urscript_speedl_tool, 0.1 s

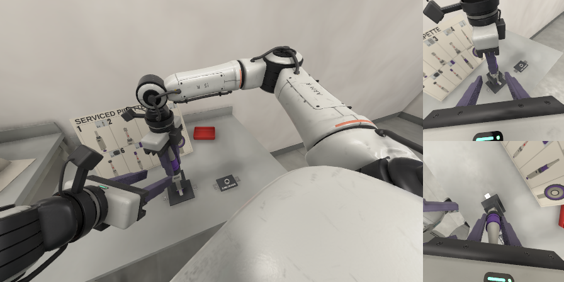R -130 382 306, 0 100 0, 27 0 96, 41. L -153 328 223, 21 64 74, 96 0 -27, 66. Base. Head -43 41. Camera 552, 0 66 75, 100 0 0

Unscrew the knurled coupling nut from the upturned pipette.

speedl(in_tool([0.000, 0.000, 0.000, 0.00, 0.02, -0.42]), a=5) # right
rq_move(144) # right
speedl(in_tool([0.000, 0.000, 0.000, 0.00, 0.00, 0.00]), a=5) # left
rq_move(124) # left
set_base([0.000, 0.000, 0.00])
set_head([0.00, 0.00])
